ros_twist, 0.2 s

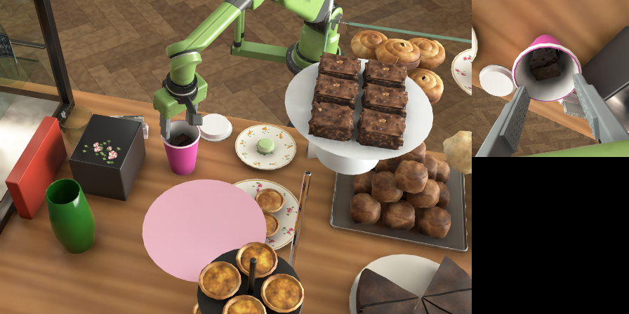R 435 -272 127, -10 -13 -99, 80 -61 0, 59. Camera 1327 29 1094, -65 -12 -75, -21 98 3

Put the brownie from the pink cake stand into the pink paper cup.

twist: {linear: {x: 0.000, y: 0.003, z: 0.052}, angular: {x: 0.16, y: -0.11, z: 0.00}}
gripper: {position: 0.059}
